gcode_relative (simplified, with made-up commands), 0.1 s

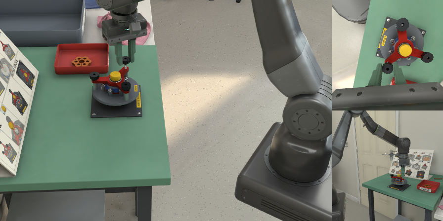R 579 7 952, 0 0 -100, 52 86 0, 24. Base. Camera -81 912 1705, 38 -66 -64, -85 -52 3

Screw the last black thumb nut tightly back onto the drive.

G91 G1 X0.1 Y-0.1 Z-1.2 A0.0 B0.0 C1.5 S18.4
